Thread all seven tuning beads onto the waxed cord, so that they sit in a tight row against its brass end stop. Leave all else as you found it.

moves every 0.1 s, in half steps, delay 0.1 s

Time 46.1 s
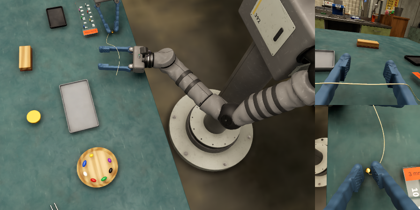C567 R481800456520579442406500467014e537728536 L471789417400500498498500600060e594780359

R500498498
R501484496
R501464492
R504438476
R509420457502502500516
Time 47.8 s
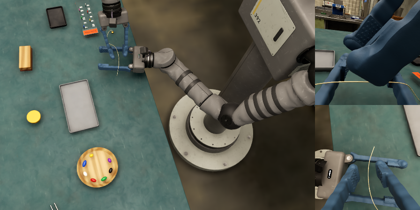C567 R490779413515585449404500472030e524723517 L471789417400500498498500600060e594780359

hold
hold
hold
R501502496502504500488
R502506490506508501500
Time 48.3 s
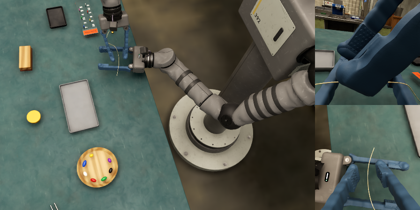C567 R490780412514585449404500473030e524723517 L471789417400500498498500600060e594780359

R503510482510514502500
R503512480514518502500
R503516480518520503500
R501518484518520503500
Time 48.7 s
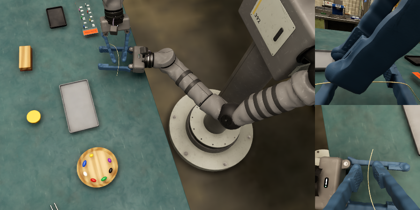C567 R490782410510588453402500481018e522723514 L471789417400500498498500600060e594780359

R500518488514518502500
R501514494510514504500
R500510498506508503500
hold
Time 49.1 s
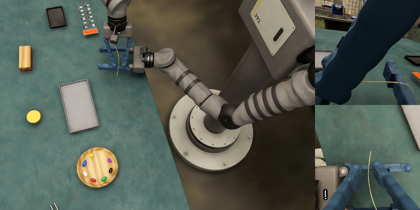C567 R490785408504591459400500490018e521723511 L471789417400500498498500600060e594780359

hold
R500500500500500500482
hold
hold
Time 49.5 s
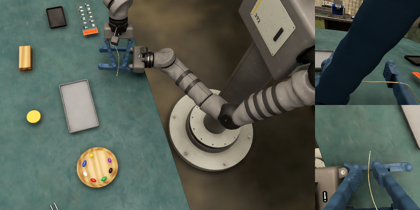C567 R490785408503592460400500491018e521723511 L471789417400500498498500600060e594780359

hold
hold
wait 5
R500498500 L502500500
R500488500 L512500500
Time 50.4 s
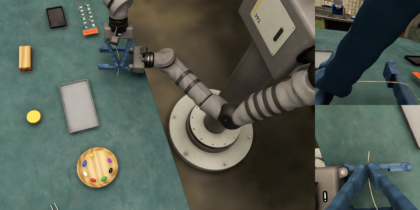C567 R490785408503592460400500491000e521723511 L471789417400500498498500600060e594780359

R500478500 L526500500
R500480500 L545500499
R500488500 L559500499
L567500497
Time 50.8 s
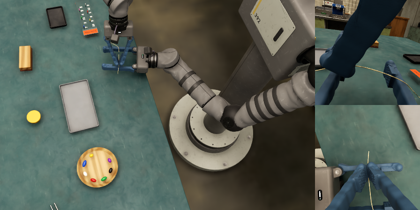C567 R490782408503592460400500491000e520721511 L477789417400501499499500600060e599782357

L570500493
L567498485500508500500
L563498474498516498500
L555496462497528495500
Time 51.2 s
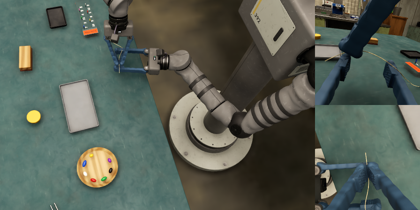C567 R490782408503592460400500491000e520721511 L488789415400501502502500600060e607786349

R500502498 L546496455495536493500e517464357
R505508497496494497500 L537492447493542491500e505442343
R507518493492488497500 L530492442494546489500
R512532490485480495500 L526492439494546489500
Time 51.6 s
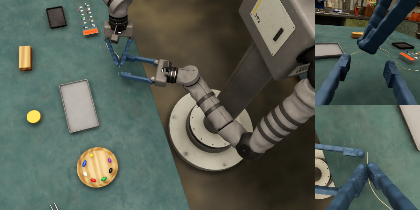C567 R491783407505591459401500488000e521722511 L495788407403507524524503597060e609778325

R516544486481476495500 L522492437494546489500
R519558485477472494500 L520492436494546489500
R516564486475470494500 L519492434494546489500
R512560490475468494500 L517492434494548489500
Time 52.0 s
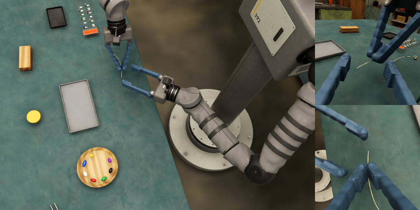C567 R493792405515585450404501473000e523729511 L499787397413514547548504588060e610763304

R507552493475470494500 L517494434494548487500
R505538497479476495500 L515492432494548487500
R502526498485482495500 L517492432494546487500
R502514500490490498500 L517492430494546489500
